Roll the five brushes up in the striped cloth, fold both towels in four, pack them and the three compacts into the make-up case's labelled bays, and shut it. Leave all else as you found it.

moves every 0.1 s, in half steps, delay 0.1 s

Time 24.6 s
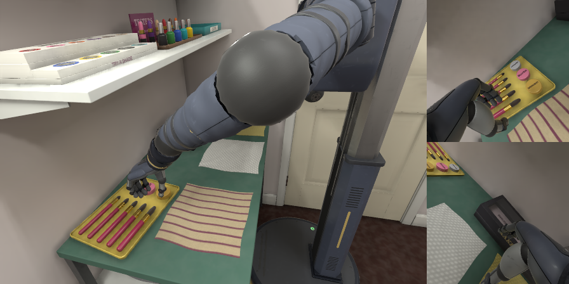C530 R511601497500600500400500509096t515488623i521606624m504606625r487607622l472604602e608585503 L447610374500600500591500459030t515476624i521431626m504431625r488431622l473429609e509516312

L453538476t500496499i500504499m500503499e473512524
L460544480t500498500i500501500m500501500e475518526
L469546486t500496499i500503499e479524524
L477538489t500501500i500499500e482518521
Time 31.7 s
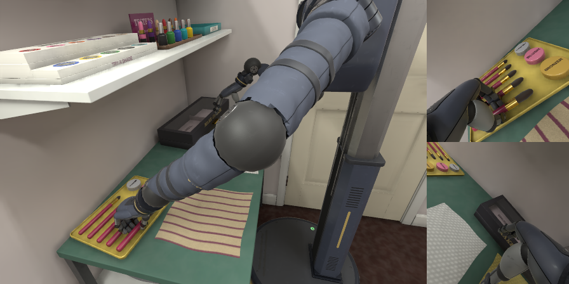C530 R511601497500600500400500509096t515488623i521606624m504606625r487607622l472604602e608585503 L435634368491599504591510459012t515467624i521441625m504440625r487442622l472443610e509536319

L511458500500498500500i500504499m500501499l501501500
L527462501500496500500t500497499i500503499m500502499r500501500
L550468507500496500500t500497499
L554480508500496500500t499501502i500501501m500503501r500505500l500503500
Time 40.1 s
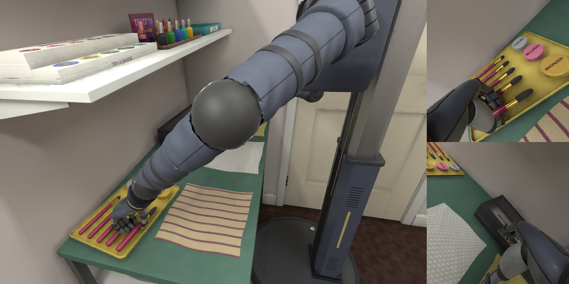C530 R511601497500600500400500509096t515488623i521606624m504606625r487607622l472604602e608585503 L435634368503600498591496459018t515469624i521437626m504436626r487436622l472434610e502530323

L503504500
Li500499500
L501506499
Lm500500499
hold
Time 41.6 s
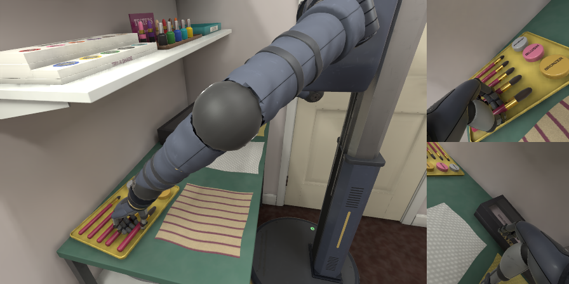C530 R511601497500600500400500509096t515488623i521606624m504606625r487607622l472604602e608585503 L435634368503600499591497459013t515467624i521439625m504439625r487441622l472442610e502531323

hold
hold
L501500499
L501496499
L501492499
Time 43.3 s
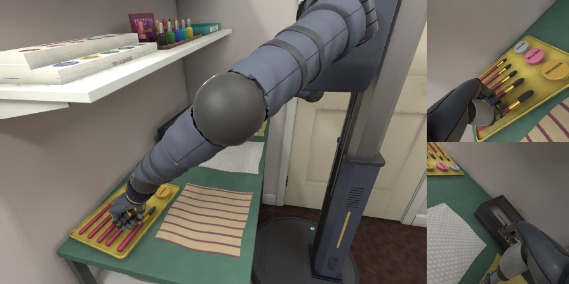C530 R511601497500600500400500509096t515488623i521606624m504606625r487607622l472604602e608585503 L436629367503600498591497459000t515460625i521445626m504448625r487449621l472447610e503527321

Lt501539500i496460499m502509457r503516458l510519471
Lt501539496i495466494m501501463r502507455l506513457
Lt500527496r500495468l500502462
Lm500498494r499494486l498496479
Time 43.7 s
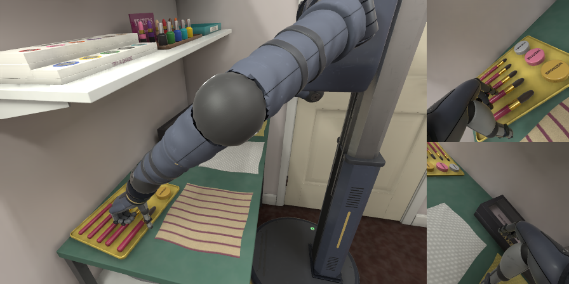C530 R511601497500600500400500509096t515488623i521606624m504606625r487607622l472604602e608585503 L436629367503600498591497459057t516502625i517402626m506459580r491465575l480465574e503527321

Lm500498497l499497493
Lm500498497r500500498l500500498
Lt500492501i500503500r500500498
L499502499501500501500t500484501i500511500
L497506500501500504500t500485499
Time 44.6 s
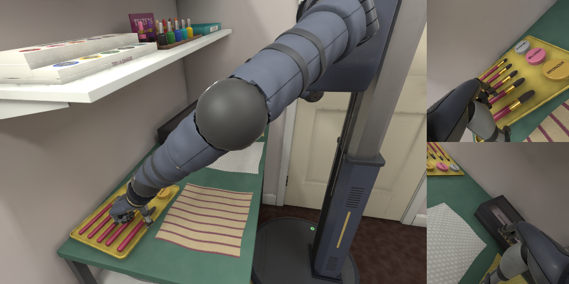C530 R511601497500600500400500509096t515488623i521606624m504606625r487607622l472604602e608585503 L435631367500600500591500459043t515492619i515412624m506456574r490460566l479461560e504529321

Lt502487494i502509491
Lt501490498i501510498
Lt501490499i501511499
Lt500501499i500501499l500499499
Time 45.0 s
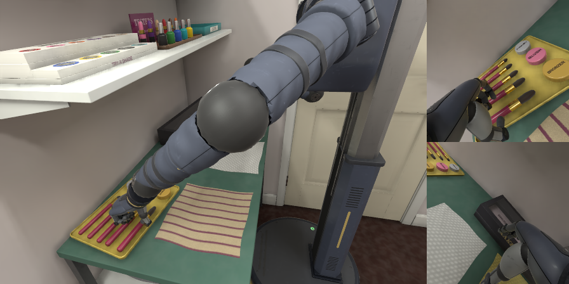C530 R511601497500600500400500509096t515488623i521606624m504606625r487607622l472604602e608585503 L435631367500600500591500459021t517477607i517427608m506456574r490460566l479461560e504530321

Lt500500499i500501499m500500497r500500497l501500497
Lt500501500i500503500m500501500r500499500l501500500
Lt500498500m500500501r500500501l500500501
Lt500496500m500500502
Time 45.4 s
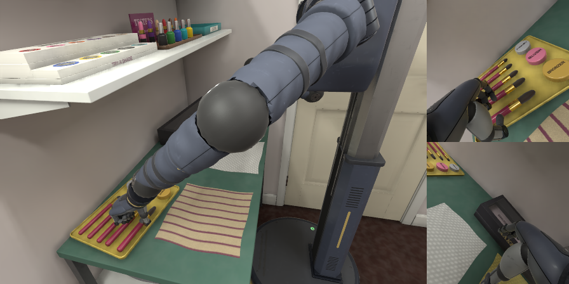C530 R511601497500600500400500509096t515488623i521606624m504606625r487607622l472604602e608585503 L435631367500600500591500459015t517475606i517432607m506457573r490460565l479461559e504530321

Lt500497499i500501499m500499500r500499500l500500499
Lt500498500i500501500m500500501r500499500l501500500
Lt500501500i500502500m500500499l500500499
Lt500499499i500504499m500500497r500500498l500499498
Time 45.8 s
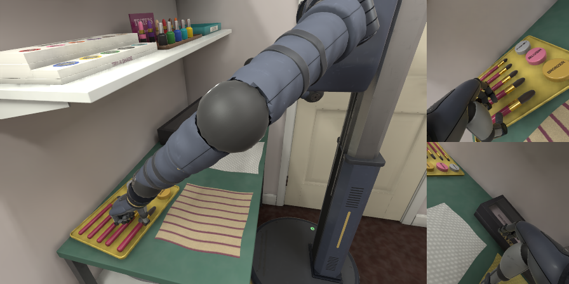C530 R511601497500600500400500509096t515488623i521606624m504606625r487607622l472604602e608585503 L435631367500600500591500459011t517471606i517435607m506456574r490459566l479461559e504530321

Lt501500500i500501500m500500499r500501500l500500501
Li500499500m500500501l500500501
Lt500500501
hold
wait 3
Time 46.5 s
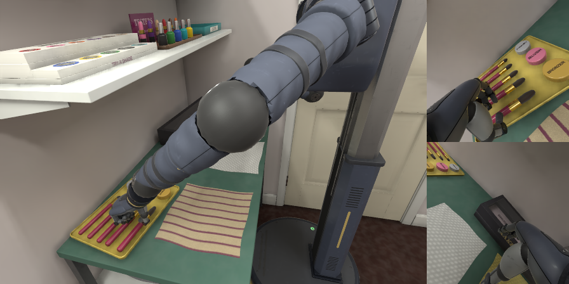C530 R511601497500600500400500509096t515488623i521606624m504606625r487607622l472604602e608585503 L435631367500600500591500459010t517471606i518435607m506457574r490460566l478461560e504530321

L500504500
L500508500
L500512500
L500516500
L501518501
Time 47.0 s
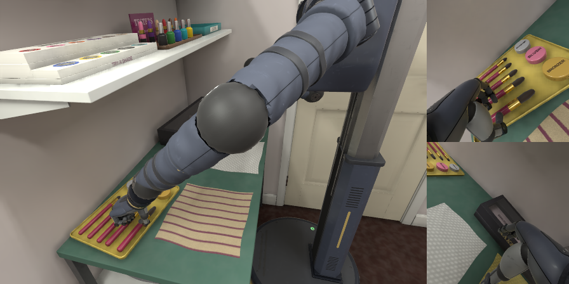C530 R511601497500600500400500509096t515488623i521606624m504606625r487607622l472604602e608585503 L434633367500600500591500459010t517471606i518435607m506457574r490460566l478461560e504532322

L501518501
L500514500
L499512499
L499510501
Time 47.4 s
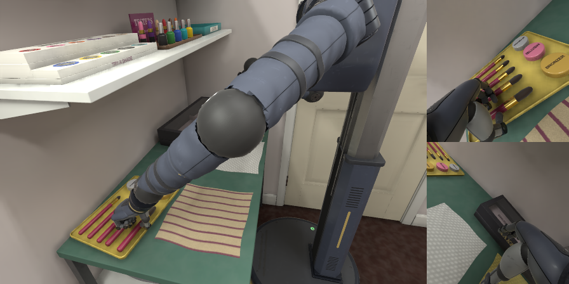C530 R511601497500600500400500509096t515488623i521606624m504606625r487607622l472604602e608585503 L435636367500600500591500459010t517471606i518435607m506457574r490460566l478461560e504533323

L499508501
Li500500501
hold
hold
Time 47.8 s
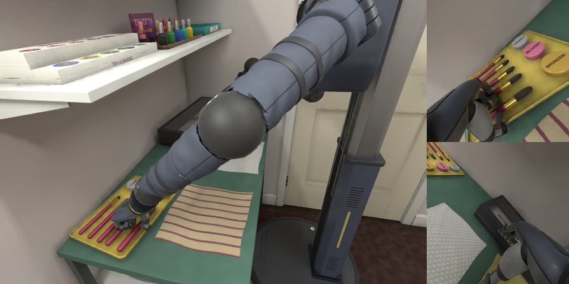C530 R512601497500600500400500509096t515488623i521606624m504606625r487607622l472604602e608585503 L434637368499600500591501459010t517471606i518436607m506457574r490460566l478461560e503534323

hold
Li499498501
L500508500
L496508501
L496508501
L496508501
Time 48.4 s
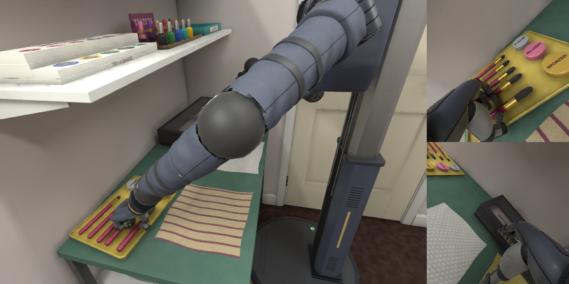C530 R512601497500600500400500509096t515488623i521606624m504606625r487607622l472604602e608585503 L433637368499600500591501459010t517471606i518436607m506457574r490460566l478461560e503535324

L496510501i499498501
L496510501
L497510503i499498502
L497512503
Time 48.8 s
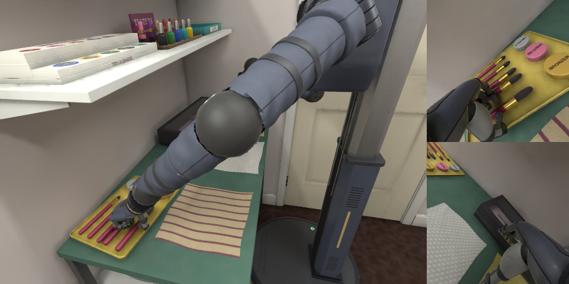C530 R512601497500600500400500509096t515488623i521606624m504606625r487607622l472604602e608585503 L432637368499600500591501459010t517471606i518436607m506457574r490460566l478461560e502535325

L497512503
L499514501
L499514501
hold
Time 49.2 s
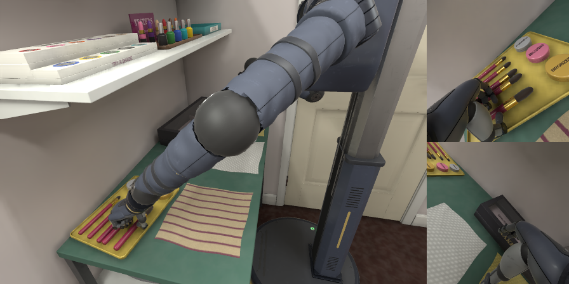C530 R512601497500600500400500509096t515488623i521606624m504606625r487607622l472604602e608585503 L431637369498600501591502459010t517471606i517436608m506457574r490460566l478461560e502535326

Li499497501
hold
Li500501499
hold
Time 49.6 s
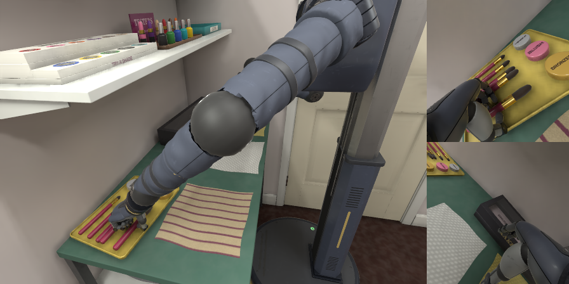C530 R511601497500600500400500509096t515488623i521606624m504606625r487607622l472604602e608585503 L431639369500600500591500459012t517471606i517433609m506456574r490460566l478461560e501535327

L500502500
Li500501499
L497500500501500501500t501500500
L496500501
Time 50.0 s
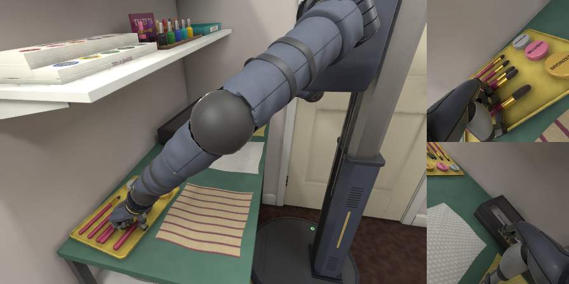C530 R511601497500600500400500509096t515488623i521606624m504606625r487607622l472604602e608585503 L431639369500600500591500459011t517471606i517435608m506456574r490460566l478461560e501535327

L496500501
L496502501501500501500
L494502503501500504500t500499500
hold
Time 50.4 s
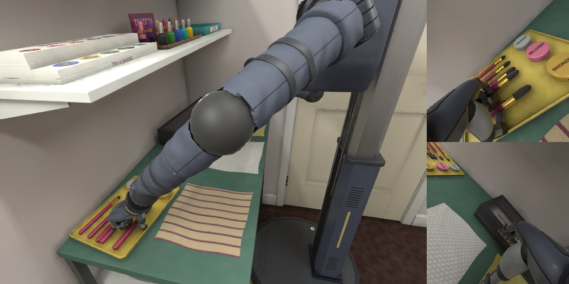C530 R511601497500600500400500509096t515488623i521606624m504606625r487607622l472604602e608585503 L430639369498600501591502459011t518471606i517435608m506456574r490460566l478461560e501536327

L499504501
L499504501501500501500
hold
L497502500
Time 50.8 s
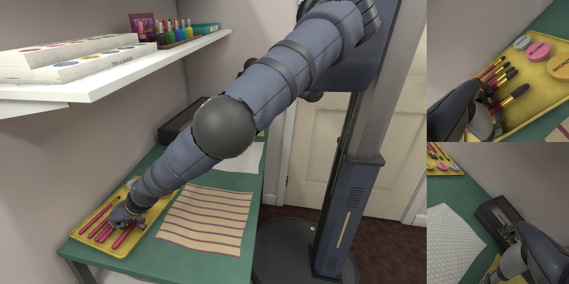C530 R511601497500600500400500509096t515488623i521606624m504606625r487607622l472604602e608585503 L430639370498600501591503459010t518470606i517435608m506456574r490460566l478461560e501537327

Lt500501500
hold
hold
Lt500496500i501505500
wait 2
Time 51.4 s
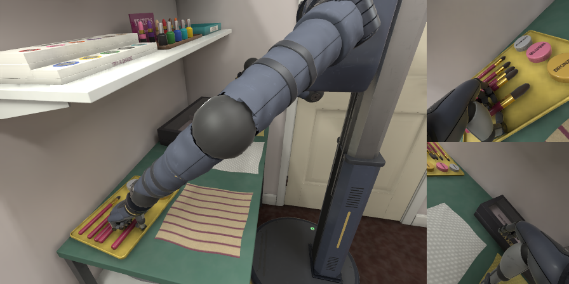C530 R511601497500600500400500509096t515488623i521606624m504606625r487607622l472604602e608585503 L430639370497600501591503459010t518471606i518435608m506456574r490460566l478461560e501537327

Lt500501500i500501500
L500502500t500500499i500502499m500500499r500499499l501500499
Lt500498498i500504498m500500497r500500497l501500497
L500504500i500503498
Lt500496499i500504499m500500497r500500497
L501504499m500500497r500500497l500500498
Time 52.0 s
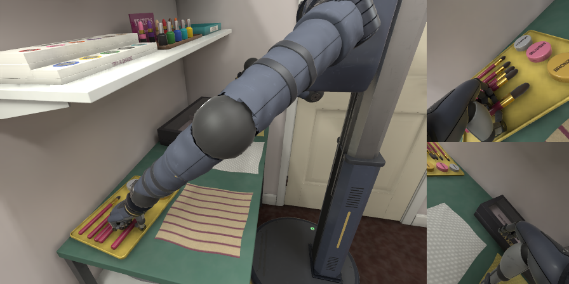C530 R511601497500600500400500509096t515488623i521606624m504606625r487607622l472604602e608585503 L430640370497600501591503459005t518468605i518439607m506456571r490460563l479461557e501537328

Lm500500497l500500498
Lm500500497r500500497l500499498
L500504500500500500500m500500497l501499498
hold
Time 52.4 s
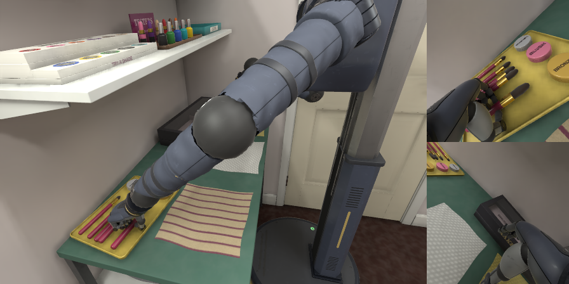C530 R511601497500600500400500509096t515488623i521606624m504606625r487607622l472604602e608585503 L430639370497600501591503459005t518467606i518439607m506456567r490460560l479460554e501537328

Lm500499498r500499498l500499498
hold
L501502499
L501498499m500500499r499498499
L500494500
L500488500
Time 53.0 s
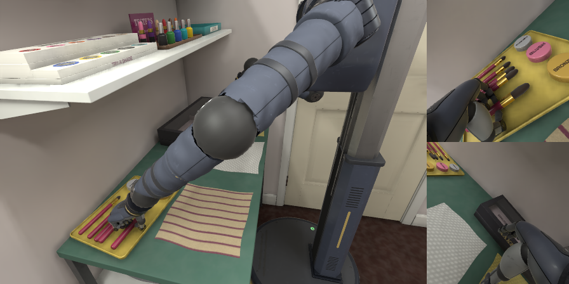C530 R511601497500600500400500509096t515488623i521606624m504606625r487607622l472604602e608585503 L430639370497600501591503459005t518467606i518439608m506455565r490458557l478459553e501537327

L500482500
L501480501
L500482500
L499486499
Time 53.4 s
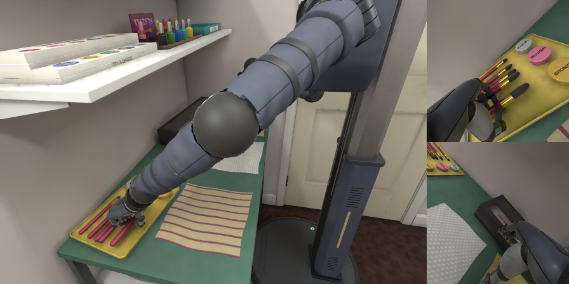C530 R511601497500600500400500509096t515488623i521606624m504606625r487607622l472604602e608585503 L430636370497600501591503459005t518467606i518439608m506456564r490458557l478459553e502535326

L500490500
L500492503
L499494501
L500496500
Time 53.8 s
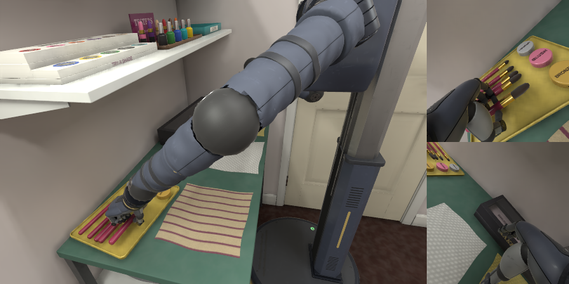C530 R511601497500600500400500509096t515488623i521606624m504606625r487607622l472604602e608585503 L430634370497600501591503459005t518467606i518439608m506456564r490458557l478459553e502533325

hold
hold
hold
L511494500
L525486500500498500500
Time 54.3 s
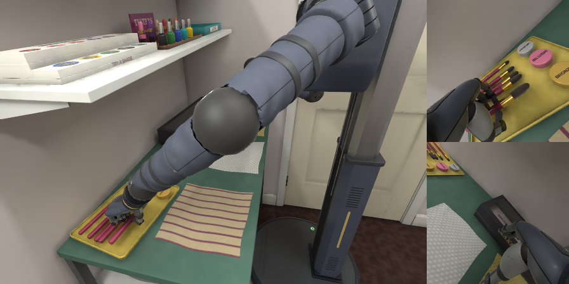C530 R511601497500600500400500509096t515488623i521606624m504606625r487607622l472604602e608585503 L430633370497600501591503459005t518467606i518439608m506456564r490458557l478459553e502533324

L540484500500496500500
L550486501499496501500
L552490504500496500500
L552496507500496500500
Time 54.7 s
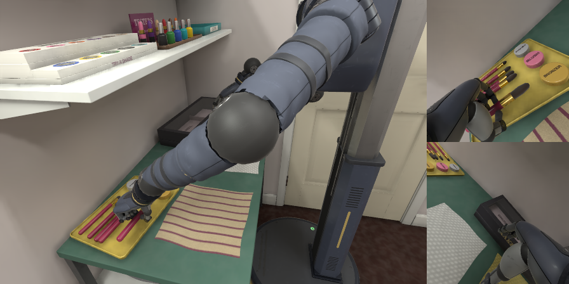C530 R511601497500600500400500509096t515488623i521606624m504606625r487607622l472604602e608585503 L437631370497600501592503461005t518467606i518439608m506456564r490458557l478459553e508534318

L554500508500496500500
L554502508500494500500
L555502510500494500500
L557502511500494500500
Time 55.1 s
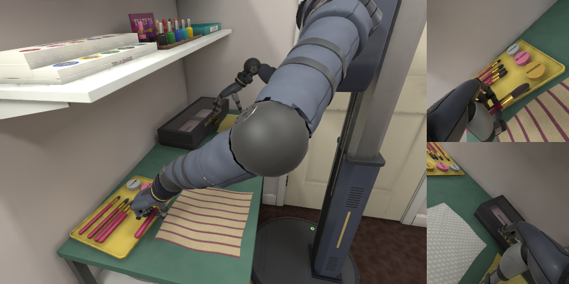C530 R511601497500600500400500509096t515488623i521606624m504606625r487607622l472604602e608585503 L449630371497600501593504464005t518467606i518439608m506456564r490458557l478459553e515535313

L557502514500496500500
L557502514500496500500
L554500514500496500500
L554500514501496499500
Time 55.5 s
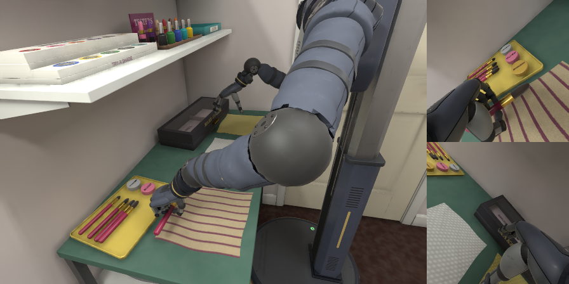C530 R511601497500600500400500509096t515488623i521606624m504606625r487607622l472604602e608585503 L461630374496600501595504468005t518467606i518439608m506456564r490458557l478459553e521536310

L554502511501496499500e511500494
L555504510500496500500e511500494
L554504511
L555508510
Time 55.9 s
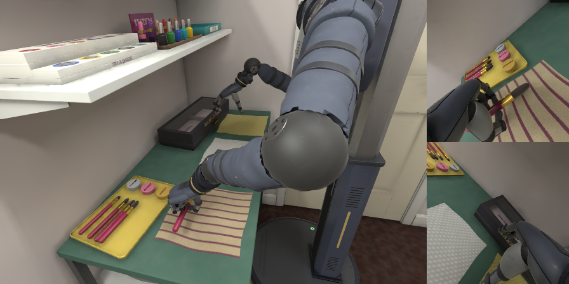C530 R511601497500600500400500509096t515488623i521606624m504606625r487607622l472604602e608585503 L474631376496600501596504471005t518467606i518439608m506456564r490458557l478459553e525537308

L557516508
L557522508
L541526507
L524528504
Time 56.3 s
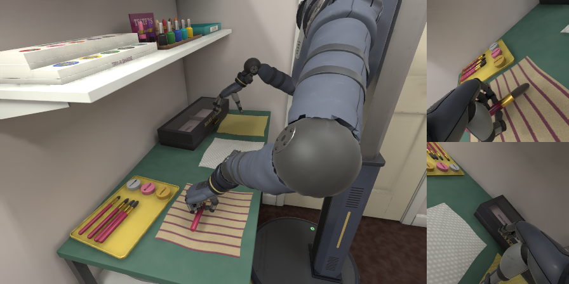C530 R511601497500600500400500509096t515488623i521606624m504606625r487607622l472604602e608585503 L485634378496600501596504471005t518467606i518439608m506456564r490458557l478459553e528540308

L510526501499498499500
L504520501
L500512500
L500504500
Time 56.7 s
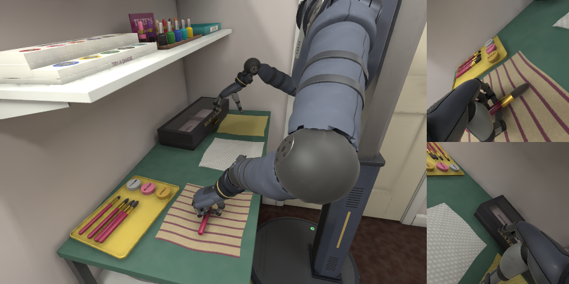C530 R511601497500600500400500509096t515488623i521606624m504606625r487607622l472604602e608585503 L487639378497600500596503472005t518467606i518439608m506456564r490458557l478459553e528543309

hold
hold
Lt500499500i500502499
L500498500t499500500i500501500
Lt500502500i500498500
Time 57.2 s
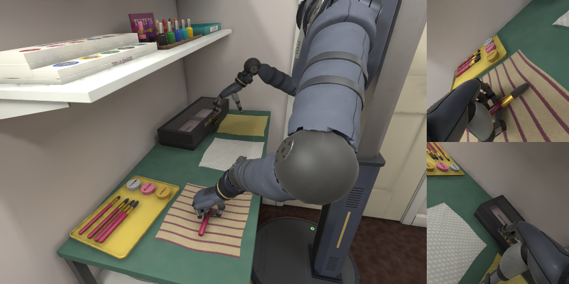C530 R511601497500600500400500509096t515488623i521606624m504606625r487607622l472604602e608585503 L487640379497600500596503472005t518468606i518439608m506456564r490458557l478459553e528543309

Lt500503501i500497500
Lt500504500i499496500
Lt500502500m500500501r500500501l500500501
L500496500m500501505r500500503
